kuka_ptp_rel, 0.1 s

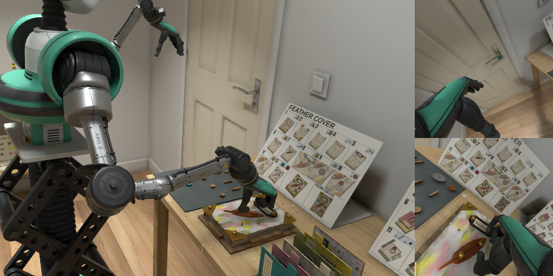R joints -12 42 16 105 41 -60 6, 430 -445 49, -1 1 -100, 99 -11 -1, 28, tips 16 17 107, 16 77 108, 7 43 74, -10 40 66, -22 40 59. L joints 58 30 -14 103 36 -112 20, 537 259 383, 0 0 -100, -100 0 0, 96, tips 15 12 123, 21 -106 124, 4 -106 125, -13 -107 122, -28 -104 102. Torso joints 321. Base. Camera -260 -1100 651, 56 74 -38, 81 -58 7

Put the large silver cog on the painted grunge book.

R: PTP_REL {A1 1.87, A2 -0.15, A3 -1.93, A4 0.00, A5 -1.03, A6 -0.60, A7 0.86}
R: GRIP(28.5)
